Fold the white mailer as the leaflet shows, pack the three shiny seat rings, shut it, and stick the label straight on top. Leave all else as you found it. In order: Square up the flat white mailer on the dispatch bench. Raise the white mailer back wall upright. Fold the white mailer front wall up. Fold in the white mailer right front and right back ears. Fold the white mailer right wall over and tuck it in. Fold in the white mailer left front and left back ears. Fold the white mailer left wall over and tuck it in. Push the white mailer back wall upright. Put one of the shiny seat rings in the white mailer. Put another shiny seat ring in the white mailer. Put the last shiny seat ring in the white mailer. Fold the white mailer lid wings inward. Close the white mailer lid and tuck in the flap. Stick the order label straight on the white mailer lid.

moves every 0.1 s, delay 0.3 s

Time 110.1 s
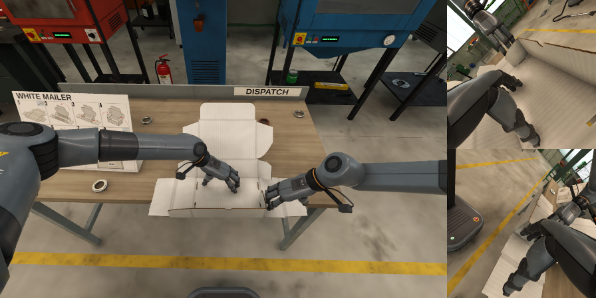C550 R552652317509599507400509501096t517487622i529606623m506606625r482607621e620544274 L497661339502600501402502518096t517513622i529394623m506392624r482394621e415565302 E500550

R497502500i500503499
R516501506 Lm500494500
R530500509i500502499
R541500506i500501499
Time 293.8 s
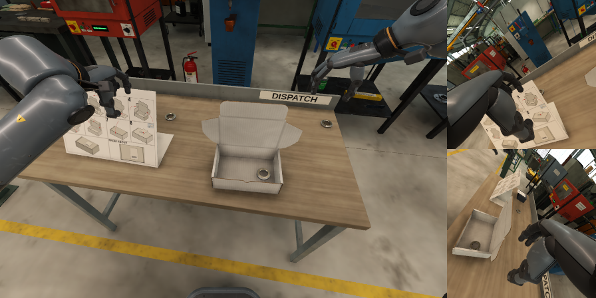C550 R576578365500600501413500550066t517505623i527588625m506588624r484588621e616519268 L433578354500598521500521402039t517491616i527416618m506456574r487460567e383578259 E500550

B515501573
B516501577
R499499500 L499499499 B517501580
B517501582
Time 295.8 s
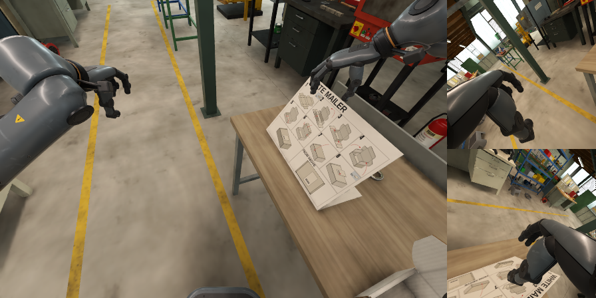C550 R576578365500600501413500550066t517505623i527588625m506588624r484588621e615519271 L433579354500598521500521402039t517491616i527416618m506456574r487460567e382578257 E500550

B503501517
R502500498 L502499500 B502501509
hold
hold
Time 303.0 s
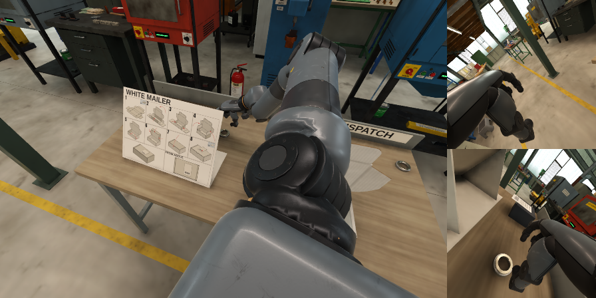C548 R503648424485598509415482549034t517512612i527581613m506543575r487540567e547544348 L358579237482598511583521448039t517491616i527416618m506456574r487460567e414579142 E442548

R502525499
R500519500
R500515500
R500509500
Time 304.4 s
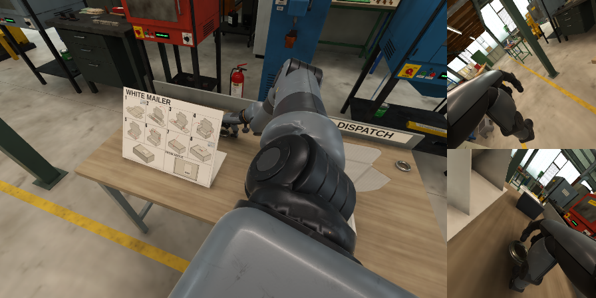C548 R504664423482598510415480549034t517512611i527581613m506543575r487540567e541557350 L358579237482598511583521448039t517491616i527416618m506456574r487460567e413579142 E442548

R498505501494500488500
R498506501493500489500t501501500e490503501
R499504501495500492500
R500503500498500496500
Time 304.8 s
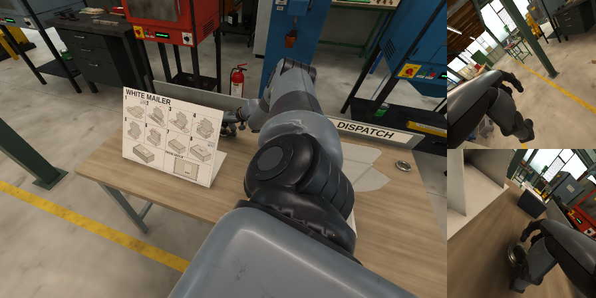C548 R502664424489599506414488549034t517511611i527580613m506543575r487540567e538557350 L358579237482598511583521448039t517491616i527416618m506456574r487460567e413579142 E442548

Rt500500501
Ri500501501
Rt500503497i500498497
Rt500505496i500496497
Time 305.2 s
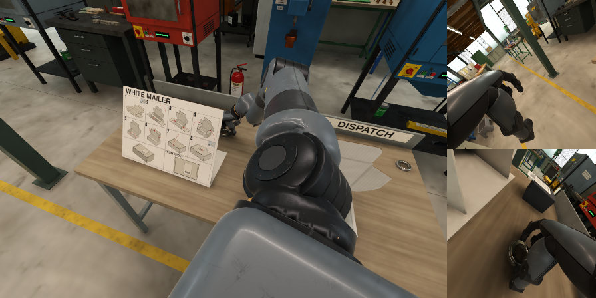C548 R502664424501600499413501550034t517512611i527580612m506543575r487540567e535557351 L358578237482598511583521449039t517491616i527416618m506456574r487460567e413579143 E442548

Ri500495497
Rt500501501i500499501m500500499
Rt500502502i499496501m500500498r500500498
Rt500505501i499493500m500500497r500500497
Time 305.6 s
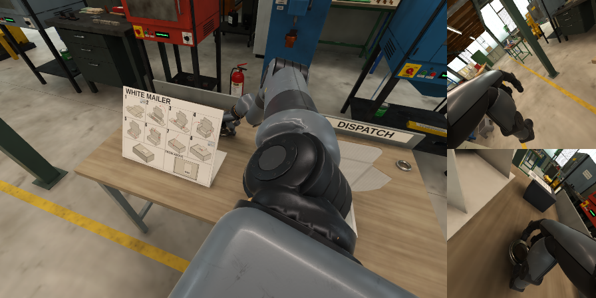C548 R502665424501600499413502550031t517514609i527579610m506543575r487540567e535557351 L358578237482598511583521448039t517491616i527416618m506456574r487460567e413579142 E442548

Rt501506500m500500497
Rt501506499m500500497r500500497
Rm500500497r500500497
Rm500500497
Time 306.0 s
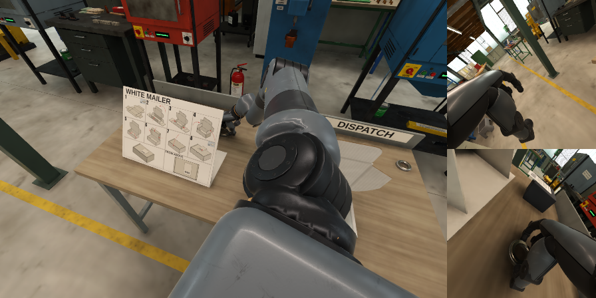C548 R502665424501600499413501550031t517514610i527578611m506543573r487540565e535557351 L358578237482598511583521448039t517491616i527416618m506456574r487460567e413579143 E442548

Rm500500497r500500497
R500500500t501507499i499493498m500500497
R500496500t501510499i499490498m500500497r500500497
R500491500501500501500i499490497m500500497r500501497
R500485500m500500497
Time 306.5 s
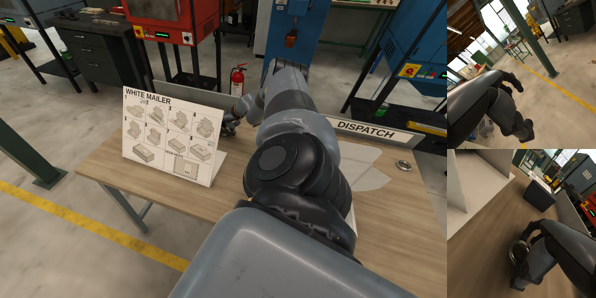C548 R502665424501600499413501550030t517514610i527578611m506543569r487540561e535557351 L358578237482598511583521448039t517491616i527416618m506456574r487460567e413579142 E442548

R500479500t502511498m500501498
R500471500r500501499e515480497
R500464500m500501499
R499455500500496501500
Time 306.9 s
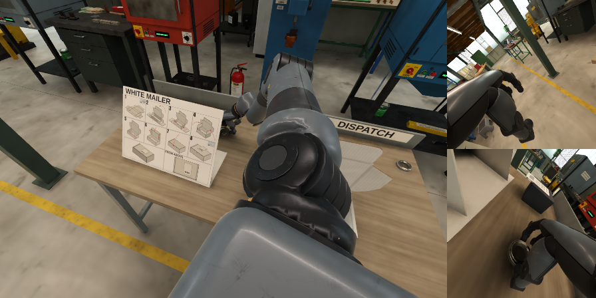C548 R503662424501600500413500550030t516514610i527577611m506544565r487541558e537554350 L358578237482598511583521448039t517491616i527416618m506456574r487460567e413579142 E442548

R497449498500492501500e519475492
R497446497499491500500e519478491
R498446497499490500500
R497446498499490500500
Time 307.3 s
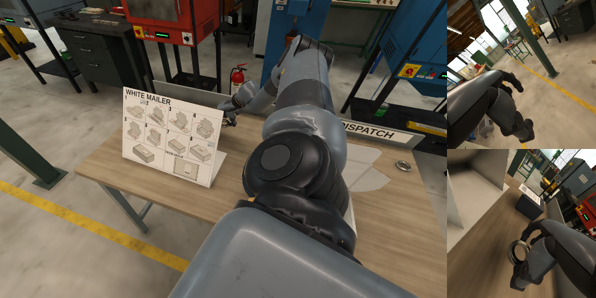C548 R502645424500600501411499546030t516514610i527577611m506545563r487542557e546542348 L358579237482598511583521448039t517491616i527416618m506456574r487460567e413579142 E442548

R497446498499490500500
R497445498500490500500
R498445497500490500500
R497446497499490500500
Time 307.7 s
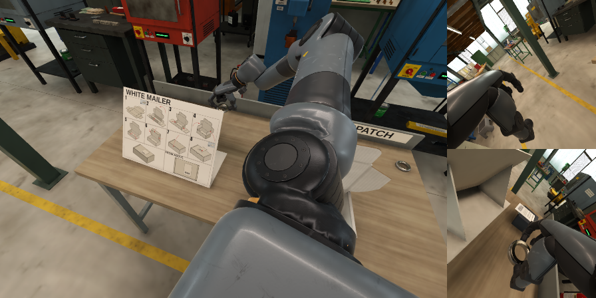C548 R501625423500600501406500535030t516514610i527577611m506545563r487542557e551536345 L358579237482598511583521448039t517491616i527416618m506456574r487460567e414579142 E442548

R496448496499490500500
R492452494499490500500
R486459490499490500500
R476470482499490500500
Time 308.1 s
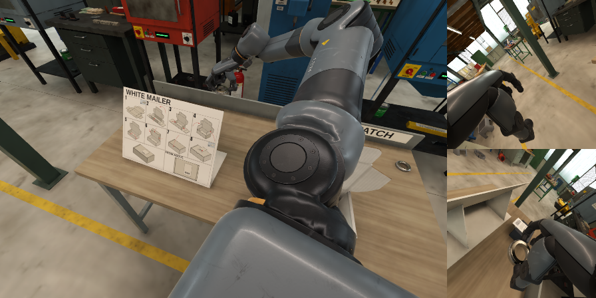C548 R500603422500600501402500521030t516514610i527577611m506545563r487542557e555531342 L358579237482598511583521448039t517491616i527416618m506456574r487460567e414579142 E442548

R467482475500490500500
R461491470500491500500
R458495468500491500500
R457496468499490500500
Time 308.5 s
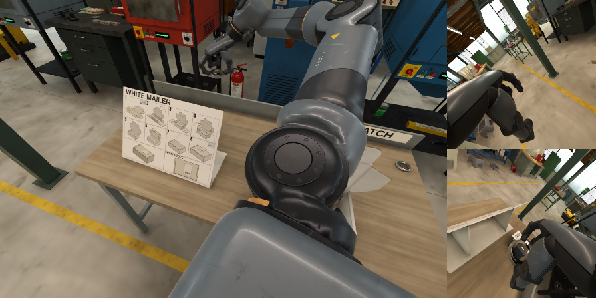C548 R493586417500600500400500507030t516514610i527577611m506545563r487542557e555529341 L358579237482598511583521448039t517491616i527416618m506456574r487460567e414579142 E442548

R457496468499490501500
R458496468500490501500
R458496467500490500500
R458495467500490500500
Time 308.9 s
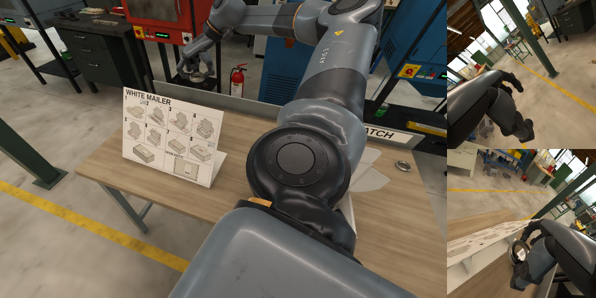C548 R474583402501600500400501491030t516514610i527577611m506545563r487542557e552528342 L358579237482598511583521448039t517491616i527416618m506456574r487460567e414579142 E442548

R458495467500491501500e480496507
R458496468499491501500
R457495468500490500500
R458497468500490500500
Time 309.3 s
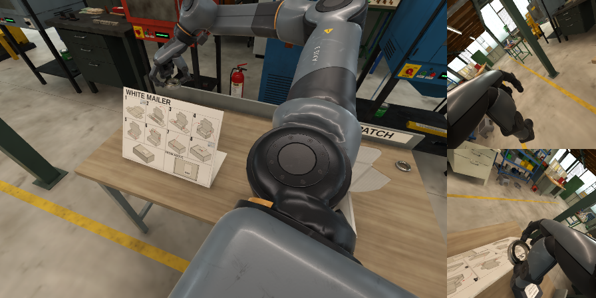C548 R458582390500600500402501478030t516514610i527577611m506545563r487542557e548528344 L358579237482598511583521448039t517491616i527416618m506456574r487460567e414579142 E442548

R458496467500491501500
R458495467500491501500
R461495469500491500500t503511498r500501500
R476497481500494500500
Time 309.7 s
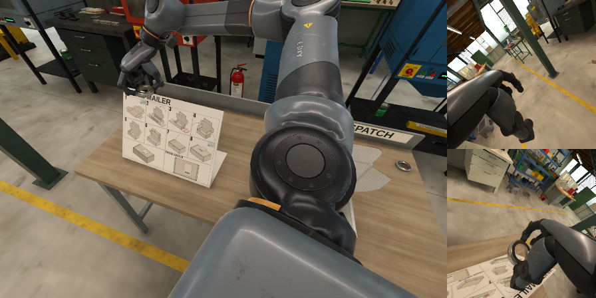C548 R440580376500600500407500464030t516514610i527577611m506545563r487542557e537527347 L358579237482598511583521448039t517491616i527416618m506456574r487460567e414579142 E442548

R492499494
hold
hold
hold
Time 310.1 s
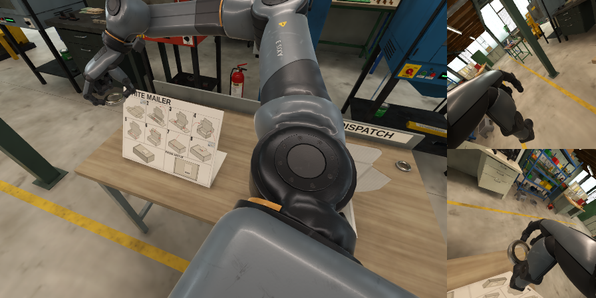C548 R425579365500600500412500453030t517514610i527578611m506545563r486543557e526527349 L358579237482598511583521448039t517491616i527416618m506456574r487460567e414579142 E442548

hold
R499500499 B500500498
B499500493
B497500485
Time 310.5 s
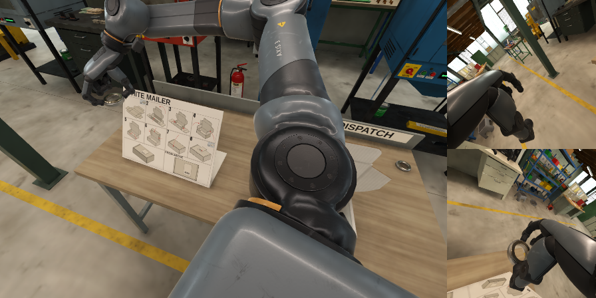C548 R424579365500600500412500453030t517514610i527578611m506545563r486543557e525527349 L358579237482598511583521448039t517491616i527416618m506456574r487460567e413579142 E442548

B495500476
R503499501 L502499501 B494500468
B492500461
B491500455
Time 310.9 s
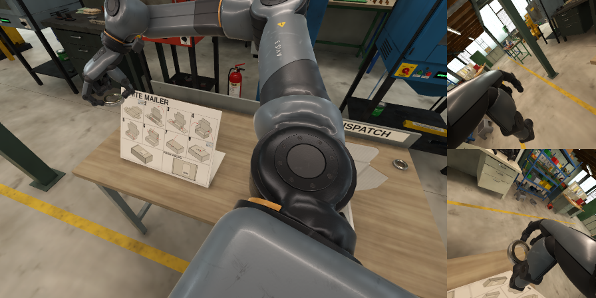C548 R425579365500600500412500453030t517514610i527578611m506545563r486543557e526527349 L358579237483598511583521448039t517491616i527416618m506456574r487460567e414579142 E442548

R501499500 B490500449
L501499500 B489501443
L501499501 B487501437
R502499500 B486501432
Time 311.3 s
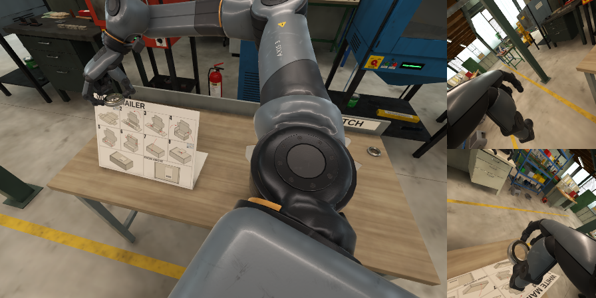C548 R425579365500600500412500453030t517514610i527578611m506545563r486543557e529527348 L358579237483598511583521448039t517491616i527416618m506456574r487460567e412579144 E442548

B485501427
B485501423
B484501420
B484501417
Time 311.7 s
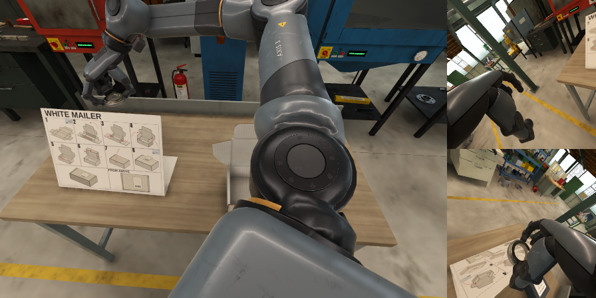C548 R425579365500600500412500453030t517514610i527578611m506545563r486543557e526527349 L358579238483598511583521448039t517491616i527416618m506456574r487460567e413579142 E442548

B483502415
L501499500 B483502415
R501499500500501500500 B483502415
B483502416
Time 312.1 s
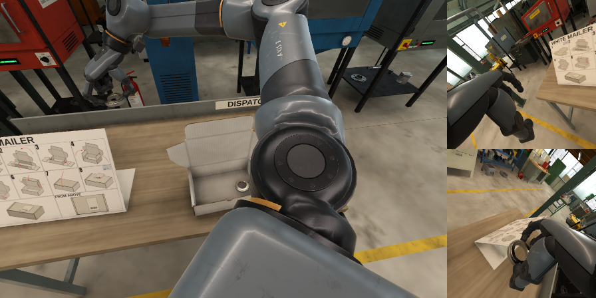C548 R425579365500600500412500453030t517514610i527578611m506545563r486543557e526527349 L358579238483598511583521448039t517491616i527416618m506456574r487460567e413579142 E442548

B483502417
B484502420
B485502423
B485502425
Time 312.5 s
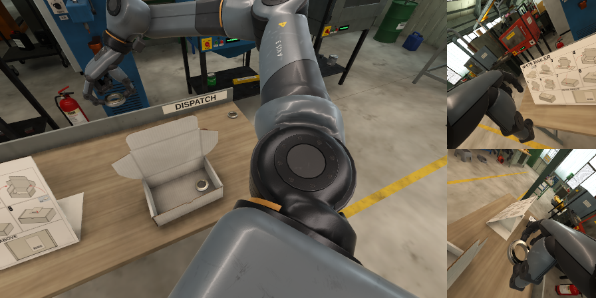C548 R425579365500600500411500454030t517514610i527578611m506545563r486543557e526527349 L358579238482598511583521448039t517491616i527416618m506456574r487460567e413579142 E442548

B486502430
B487501435
R500499498 L500500498 B488501441
B489501445
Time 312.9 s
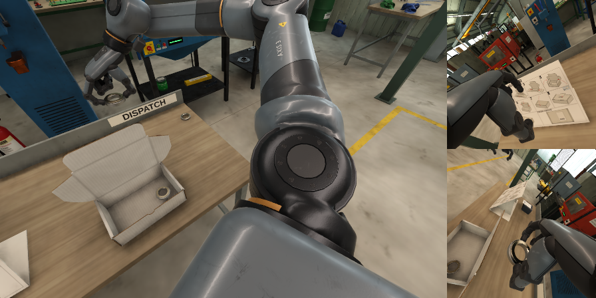C548 R425579365500600500411500454030t517514610i527578611m506545563r486543557e526527349 L358579238482598511583521448039t517491616i527416618m506456574r487460567e413579143 E442548

R499499499 B490501450
B492501457
B493501464
R499500499 B495501472
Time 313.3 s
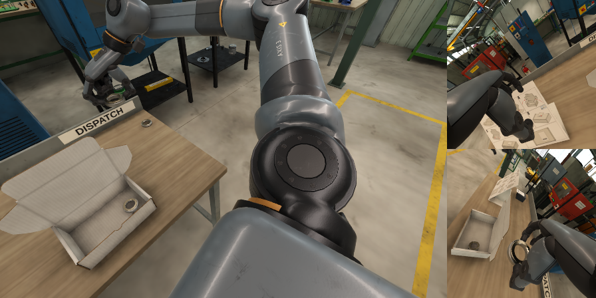C548 R425579365500600500411500454030t517514610i527578611m506545563r486543557e526527349 L358579238482598511583521448039t517491616i527416618m506456574r487460567e413579142 E442548

B496501479
R498499498500499500500 L499500498 B498501487
hold
hold
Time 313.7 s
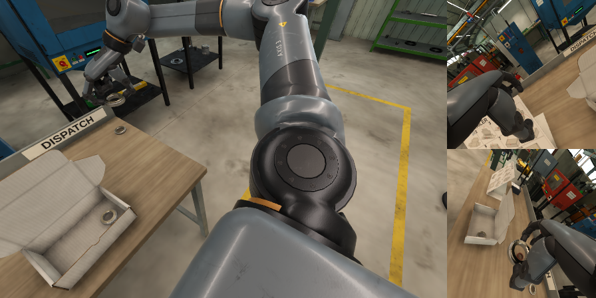C548 R425579365500600500411500454030t517514610i527578611m506545563r486543557e526527349 L358579238482598511583521448039t517491616i527416618m506456574r487460567e413579142 E442548

R499500500 L500501499
hold
hold
hold
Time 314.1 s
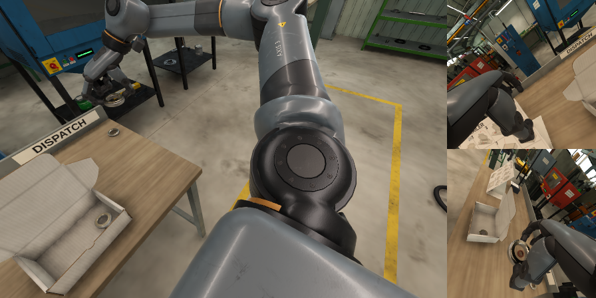C548 R425579365500600500412500453030t517514610i527578611m506545563r486543557e526527349 L358579237482598511583521448039t517491616i527416618m506456574r487460567e413579142 E442548

B500500500 E508500
E529501
E562502
E596503
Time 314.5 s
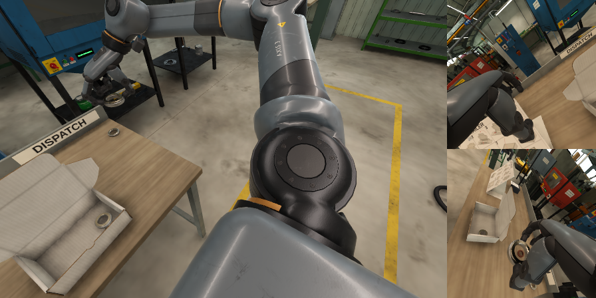C548 R424579365500600500412500453030t517514610i527578611m506545563r486543557e526527349 L358579237482598511583521448039t517491616i527416618m506456574r487460567e414579142 E442548

E623504
E638505
E640505
E626504
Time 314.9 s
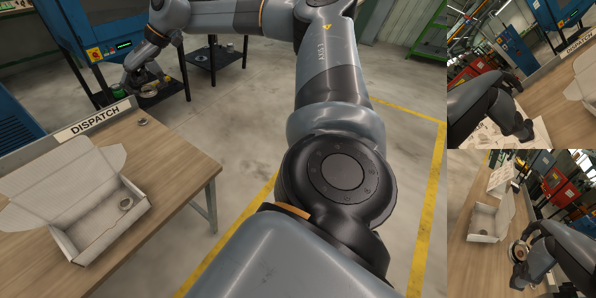C548 R454578378500600500404500472030t517514610i527578611m506545563r486543557e550527341 L363579267485598515571521432039t517491616i527416618m506456574r487460567e398579162 E454548

E600503
E564502
hold
hold
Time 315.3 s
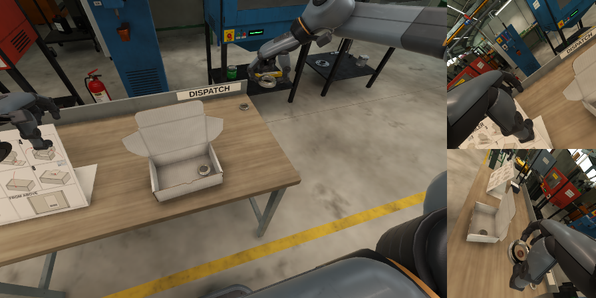C550 R553578376500600500406500535030t517514610i527578611m506545563r486543557e608526290 L414579342497598521516521404039t517491616i527416618m506456574r487460567e379578237 E491550

hold
hold
hold
hold
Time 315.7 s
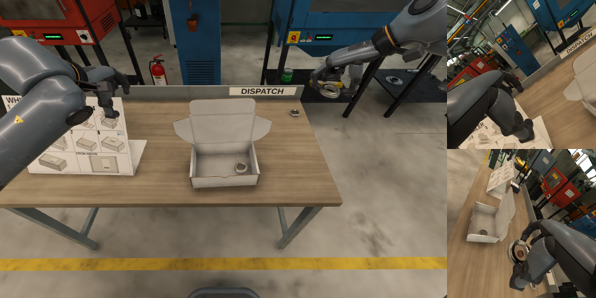C550 R576578366500600500413500550030t517514610i527578611m506545563r486543557e617526272 L433578354500598521501521402039t517491616i527416618m506456574r487460567e382578257 E500550

R479508492500497500500
R459516485500495500500
R449520482500494500500
R450519483500494500500
R451519482500494500500
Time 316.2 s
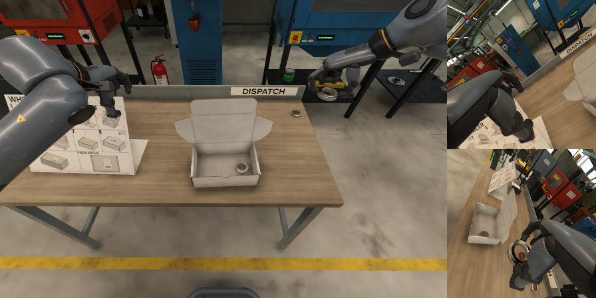C550 R570580364500600500412500548030t517514610i527578611m506545563r486543557e617526272 L433578354500598521500521402039t517491616i527416618m506456574r487460567e382578257 E500550

R451519482500494500500
R451519482500494501500
R451520482500494501500e489499516
R452520483500494500500e486499519
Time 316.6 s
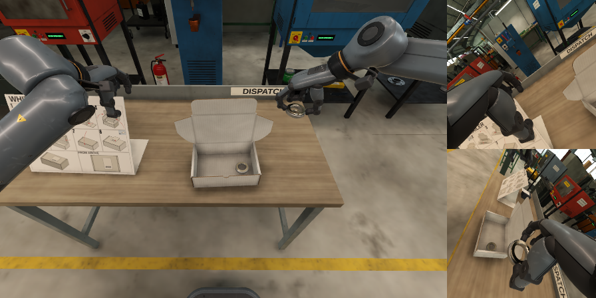C550 R547590355500600500408500539030t517514610i527578611m506545563r486543557e615527276 L433579354500598521500521402039t517491616i527416618m506456574r487460567e382578257 E500550

R452522484500494500500
R454526488500494500500
R458530492500494500500
R461535496500494501500
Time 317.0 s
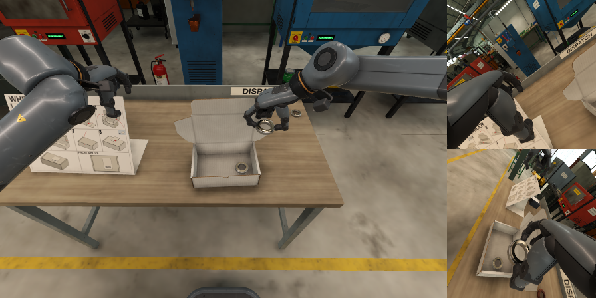C550 R529598349500600500405500532030t517514610i527578611m506545563r486543557e611527282 L433578354500598521500521402039t517491616i527416618m506456574r487460567e382578257 E500550

R463538500500494501500
R464541502501494500500
R464542503501494500500
R464542503500494501500
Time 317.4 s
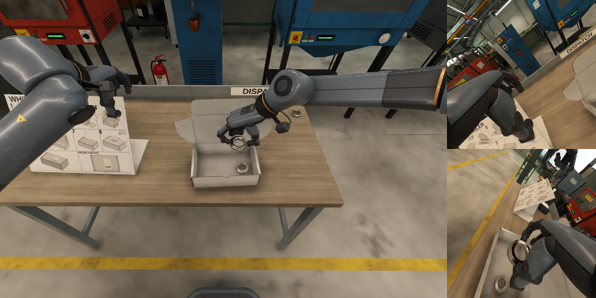C550 R509614346500600499402500522030t517514610i527578611m506545563r486543557e599535296 L433578354500598521500521402039t517491616i527416618m506456574r487460567e382578257 E500550

R467541503500495501500t501511498i500491498
R480538506501497500500
R493535510
R500534511
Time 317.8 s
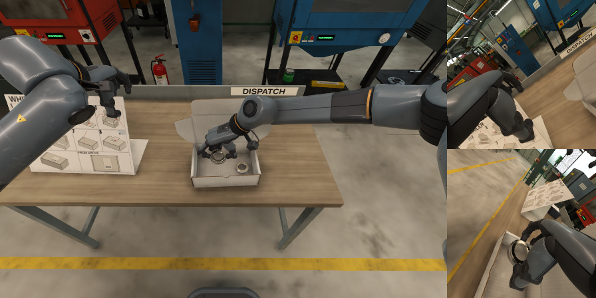C550 R495630347500600499401500514030t517514610i527578611m506545563r486543557e588544303 L433579354500598521500521402039t517491616i527416618m506456574r487460567e382578257 E500550

R501535508
R501536506
R500535504
R500529502
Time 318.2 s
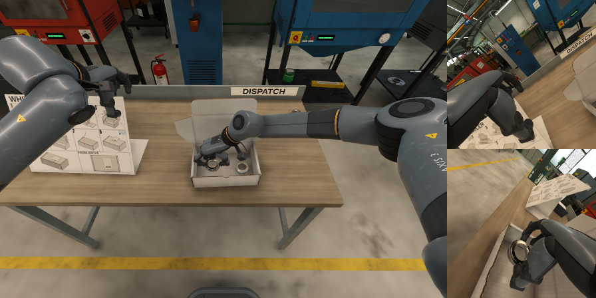C550 R492648351500600500401500512030t517515610i527578611m506545563r486543557e579560306 L433578354500598521500521402039t517491616i527416618m506456574r487460567e382578257 E500550

R500521501
R501514500
R500510500t501508499i499493499
R500504500t501503500i500498500
